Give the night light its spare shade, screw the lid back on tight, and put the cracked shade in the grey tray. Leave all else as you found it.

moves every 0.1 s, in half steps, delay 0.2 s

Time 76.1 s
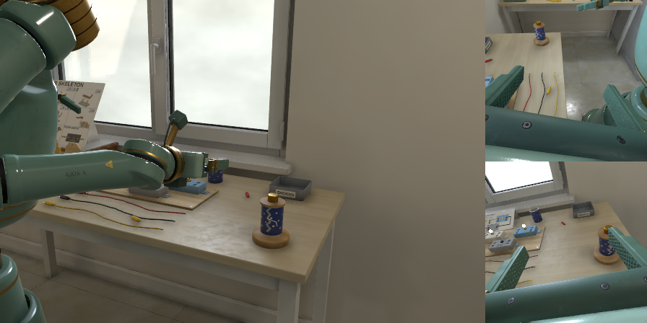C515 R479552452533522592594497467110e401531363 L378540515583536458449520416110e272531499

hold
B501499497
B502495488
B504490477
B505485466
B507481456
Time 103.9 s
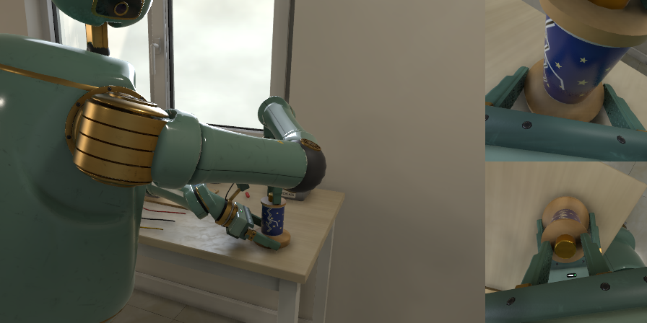C515 R521586484500600500501500400040e528539411 L526612484587548509510500400098e422580525

R500498500501610502500
R500498500502610499500
R500498500502610499500
R499498498503608501500
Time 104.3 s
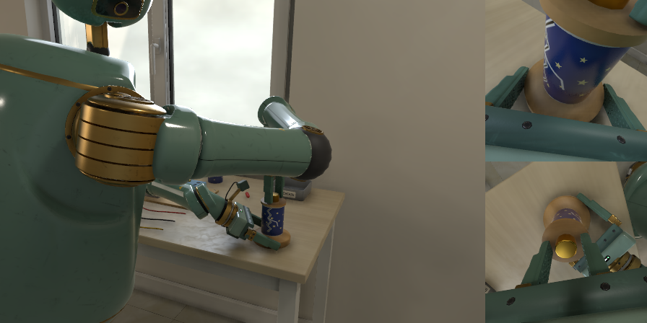C515 R521586484500600500426500433040e529533412 L526612484587548509510500400098e422580525

R499498498503608501500
R500498500503610501500
R498498501503610501500
R500498500503608501500
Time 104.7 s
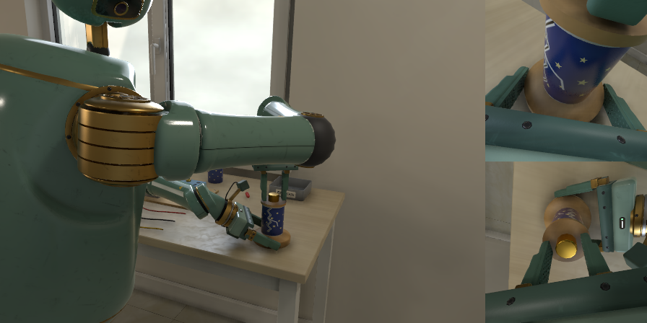C515 R521586484501600500400501509040e530527412 L526612484587548509510500400098e422580525

R500498500504608502500
R499498498504610502500
R499498498503610501500
R498498501501610502500
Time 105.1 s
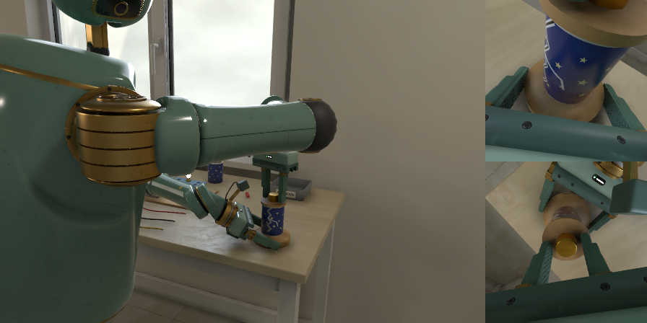C515 R521586484500600500440500580040e530521412 L526612484587548509510500400098e422580525

R498498501501610502500
R500498500503600501500
R500498500503562501500
R499500498500514500460
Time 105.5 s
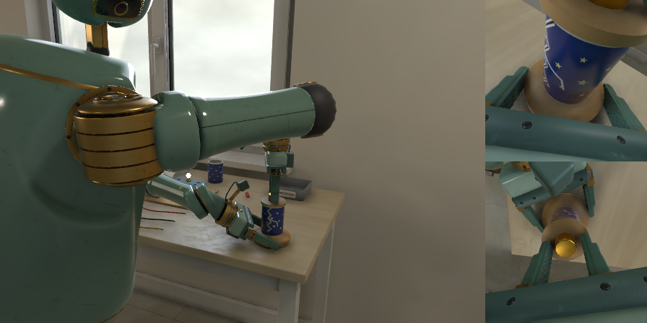C515 R521586484500600500519500598040e529515413 L526612484587548509510500400098e422580524

R499500498499456498500
R497500499499412498500
R500498500497392499500
R500500500497390499500
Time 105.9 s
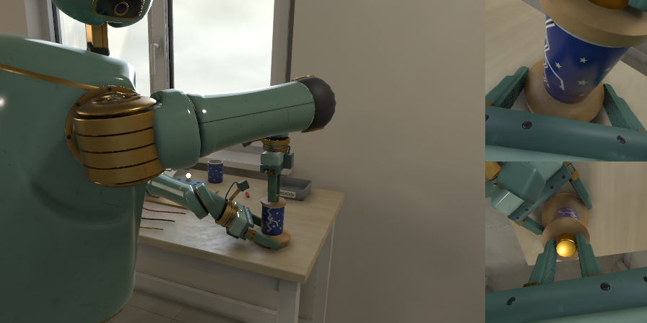C515 R521586484500600500514500599027e529517412 L526612484587548509510500400098e422580524

R500500500497390499500
R499500498497390499500
R499500498497390499500
R499500498497390499500
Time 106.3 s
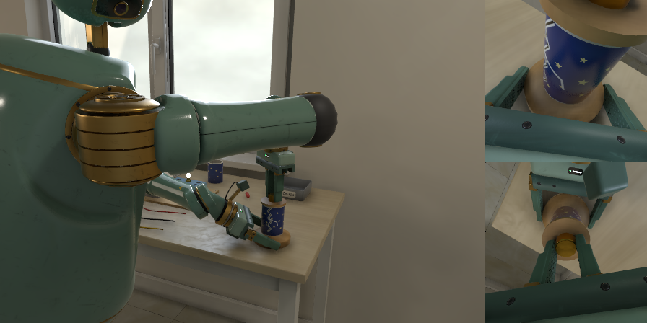C515 R521586484500600500435500576027e530523411 L526612484587548509510500400098e422580524

R499500498496392498500
R499500498496392498500
R501502497496390498500
R501502497496390498500
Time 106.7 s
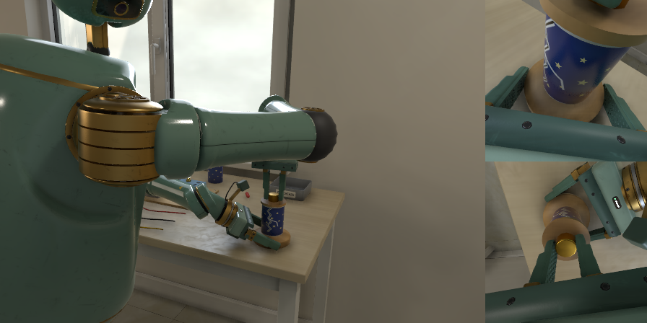C515 R521586484499600500400499503027e530529411 L526612484587548509510500400098e422580525

R501502497497390499500
R501502497497390499500e493534500
R501502497499390498500
R501502497497392499500
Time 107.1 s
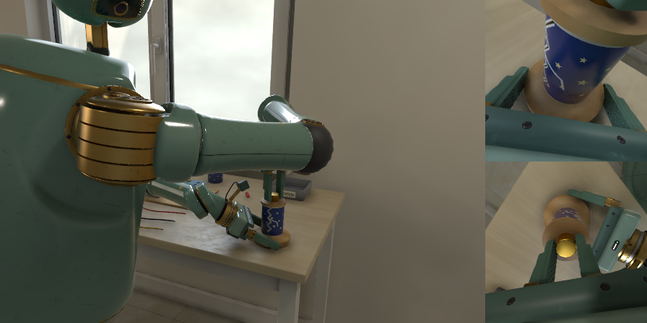C515 R521586484499600500431500428027e528536412 L526612484587548509510500400098e422580524

R501502497496392498500
R501502497496390498500
R501502497497390499500
R501502497497390499500
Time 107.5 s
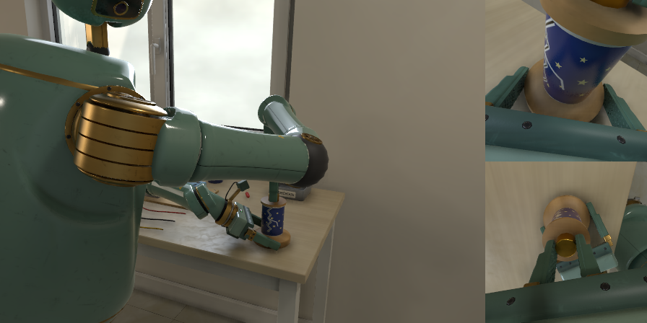C515 R521586484500600500507500400027e527541412 L526612484587548509510500400098e422580524

R501502497496390498500
R501504497496390498500e486528507
R501504497496390498500
R501504497496390498500
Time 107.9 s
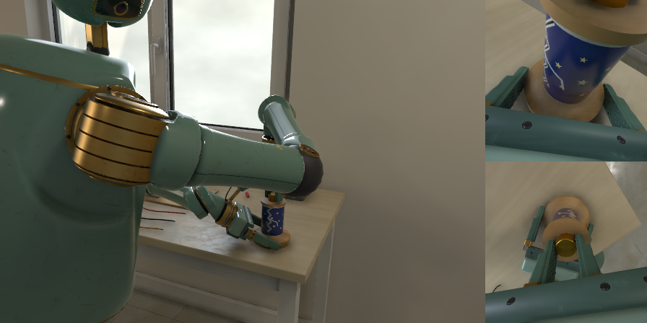C515 R521586484499600501579501439027e525546413 L526612484587548509510500400098e422580524

R499504498496392498500
R499504498496398498500
R499504498499436498500e486518504
R499504498499478498500
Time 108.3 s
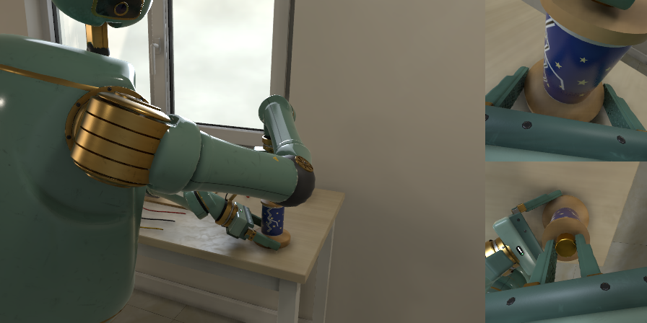C515 R521586484499600501599501517027e522550414 L526612484587548509510500400098e422581525

hold
hold
R499504498500548500513
R499504498502594499500
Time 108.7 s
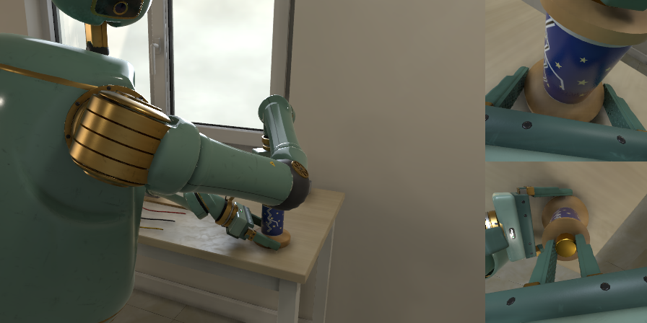C515 R521586484500600500594500535027e521551414 L526612484587548509510500400098e422580524

R499504498502610499500
R500498500502612499500
R500496500502612499500e512480497
R500498500503610501500
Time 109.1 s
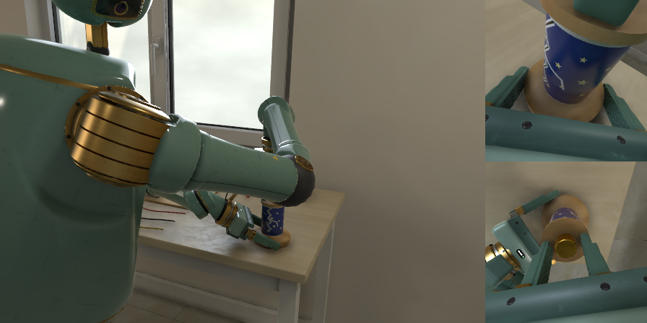C515 R521586484500600500596500470040e524547413 L526612484587548509510500400098e422580524

R499498498503608501500
R499498498503608501500
R500498500503610501500
R500498500503610501500
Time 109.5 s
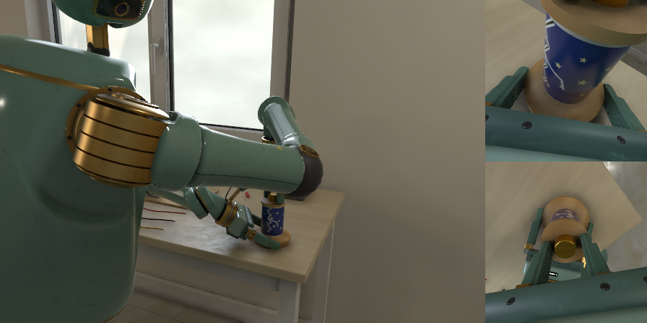C515 R521586484500600500542500409040e527542412 L526612484587548509510500400098e422581525

R498498501503610501500
R498498501501610502500
R500498500501608502500
R499498498503608501500
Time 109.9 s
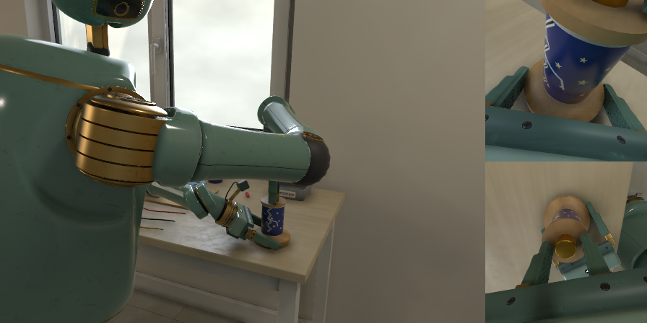C515 R521586484500600500460500408040e528536412 L526612484587548509510500400098e422581525

R499498498502610499500
R500498500501610502500e501480502
R500498500503608501500
R499498498503608501500
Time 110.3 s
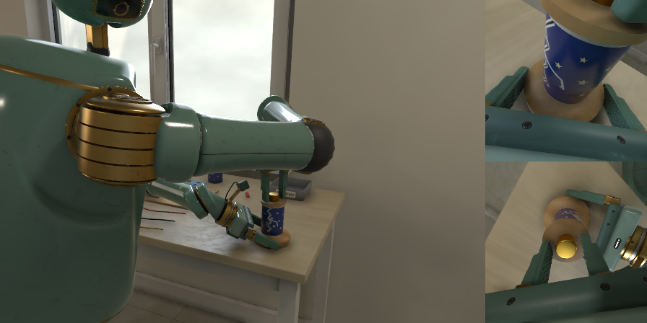C515 R521586484500600500405500468040e529531411 L526612484587548509510500400098e422581525

R498498501503610501500
R498498501503610501500
R500498500503610501500
R499498498504610502500
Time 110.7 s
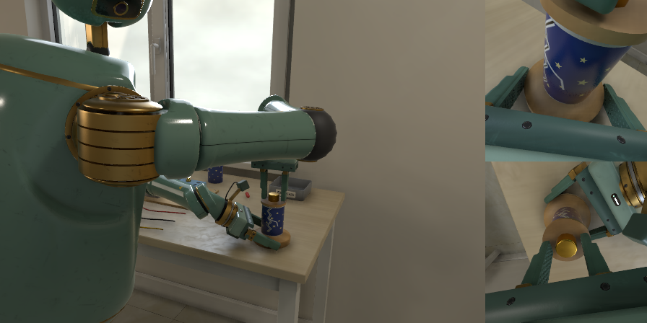C515 R521586484500600500413500549040e530525412 L526612484587548509510500400098e422580524

R500498500503608501500
R500498500501608502500
R498498501503610501500
R498498501503602501500
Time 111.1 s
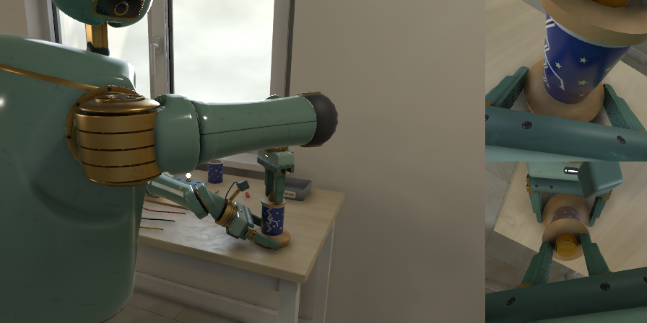C515 R521586484500600500478500598040e529519412 L526612484587548509510500400098e422580524

R499498498503562501500
R499498498500514500460
R500498500500456500500
R498500501498410501500
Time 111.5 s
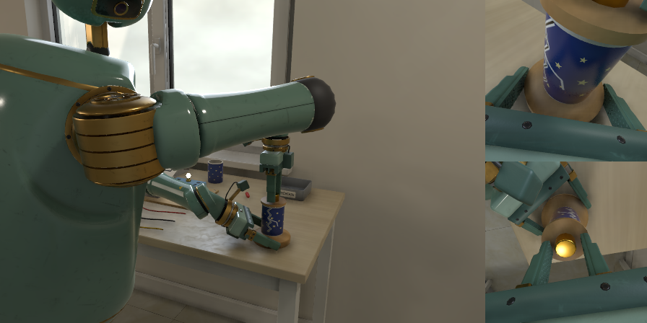C515 R521586484500600500536500593040e529515413 L526612484587548509510500400098e422580525

R500500500497392499500
R500500500497390499500
R499500498497390499500
R499502498497390499500
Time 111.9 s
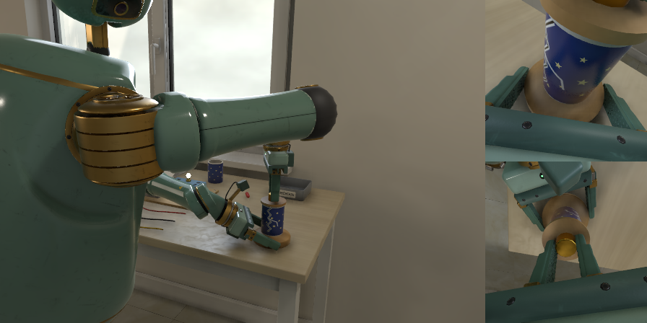C515 R521586484500600500472500596027e530521412 L526612484587548509510500400098e422580525

R499502498497390499500
R499502498496390498500
R499502498496390498500
R499502498496390498500
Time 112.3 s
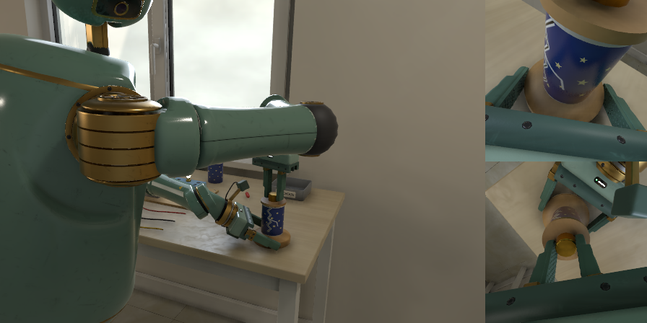C515 R521586484499600501410499544027e530527411 L526612484587548509510500400098e422580524

R501502497496390498500
R501502497498390497500
R501502497498390497500
R501502497496392498500
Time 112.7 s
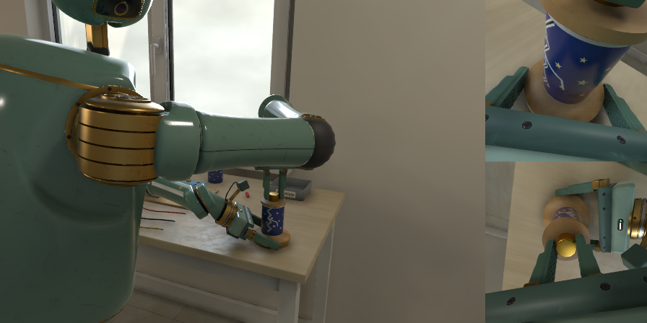C515 R521586484499600500404499472027e529531411 L526612484587548509510500400098e422580524

R501502497496392498500
R501504497497390499500
R501504497497390499500
R501504497497390499500e488532503
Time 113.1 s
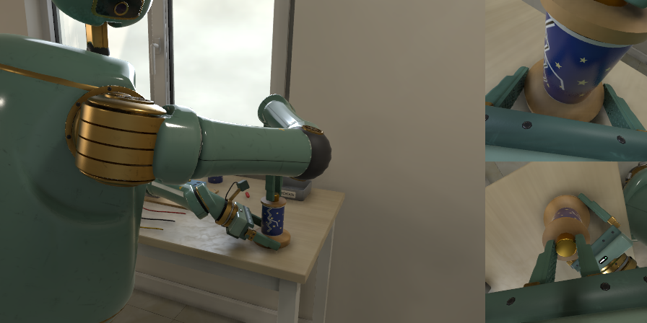C515 R521586484500600500466500406027e528538412 L526612484587548509510500400098e422580524

R501504497496390498500
R501504497496390498500
R501504497496390498500
R501504497496390498500
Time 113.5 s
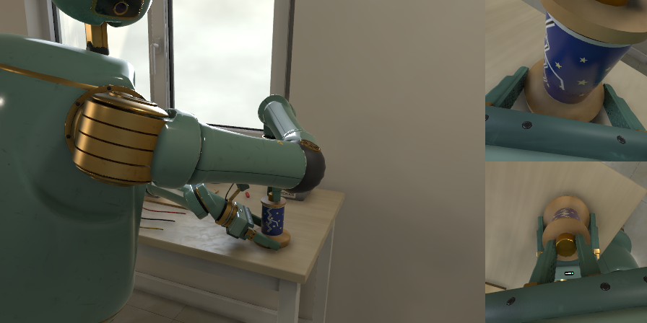C515 R521585484500600501547501412027e526543412 L526612484587548509510500400098e422580524

R501504497496390498500
R501504497496390498500e484528508
R501504497496390498500
R501504497496398498500e493510504
